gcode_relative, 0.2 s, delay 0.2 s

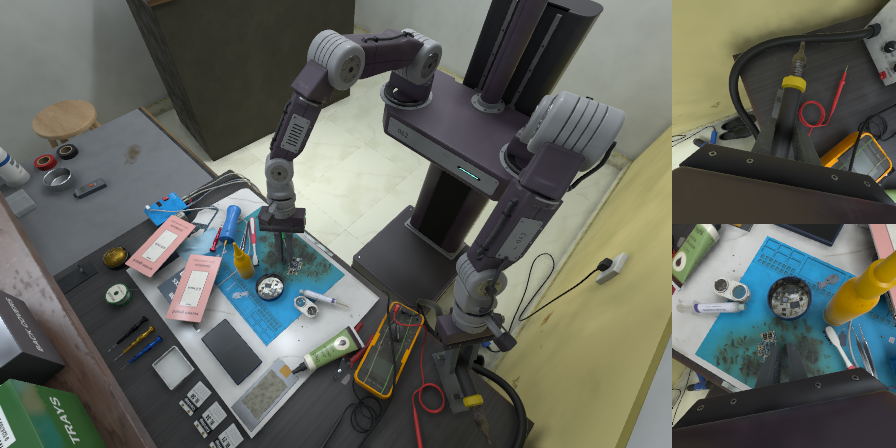R 578 -146 32, 28 25 -93, 66 -75 0, 13. L 500 337 73, 21 31 -93, 83 -56 0, 28. Camera 805 249 837, -41 -38 -83, -70 72 2

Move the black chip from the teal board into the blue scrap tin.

T1 G91 G1 X-3.1 Y1.4 Z-0.9
T2 G91 G1 X0.0 Y0.0 Z0.0 A0.0 B0.0 C0.0 S0.4
